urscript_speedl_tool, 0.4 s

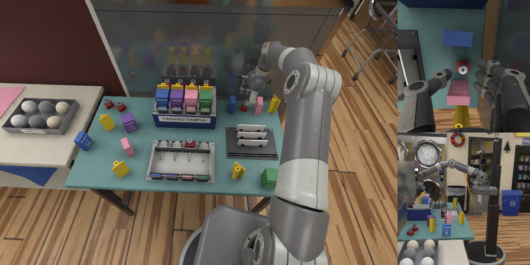R 263 752 732, -14 99 5, 9 -3 99, 52, tips 0 -39 176, 30 36 178, 0 37 178, -30 36 178. Base. Head 15 56. Camera 1704, 0 83 56, 100 0 0

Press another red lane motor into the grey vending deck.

speedl(in_tool([-0.001, -0.001, 0.006, 0.00, 0.00, 0.00]), a=5)
rq_move(167)
set_thumb([0.000, 0.000, 0.000])
set_index([0.000, 0.000, 0.000])
set_middle([0.000, 0.000, 0.000])
set_ring([0.000, 0.000, 0.000])
set_base([0.000, 0.000, 0.000])
set_head([0.00, 0.00])
